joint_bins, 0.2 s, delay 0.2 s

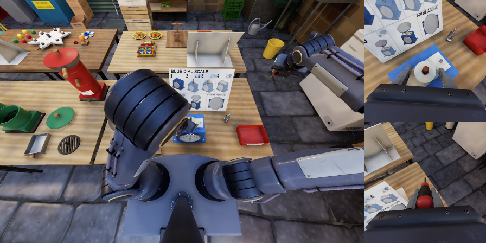R joints 77 25 81 93 -71 57 -136, 521 -466 386, 54 -31 -79, -47 -88 2, 29. L joints -73 49 -40 134 150 23 36, 365 -49 174, 48 -39 -78, -64 -77 0, 72. Torso joints 574. Base. Head 0 62. Camera 36 -2 788, 47 0 -88, 0 -100 0

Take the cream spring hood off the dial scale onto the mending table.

128 128 128 128 128 128 128 0 128 128 128 128 128 127 128 74 128 128 128 128 128 128
